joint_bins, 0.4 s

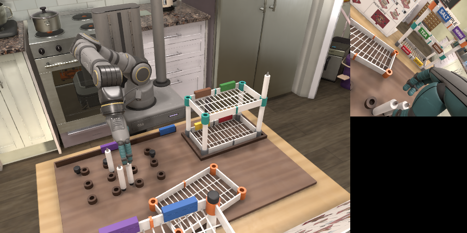R joints 79 52 88 86 -64 56 20, 548 -198 134, -1 0 -100, 98 -18 -1, 36, tips 13 15 104, 20 64 106, 6 64 105. Torso joints 474. Base. Camera 1136 -308 663, -75 33 -57, 43 90 -3

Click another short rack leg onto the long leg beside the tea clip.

130 130 117 142 121 112 136 64 128 131 128 128 123 128 128 123 128 128 128 128 128
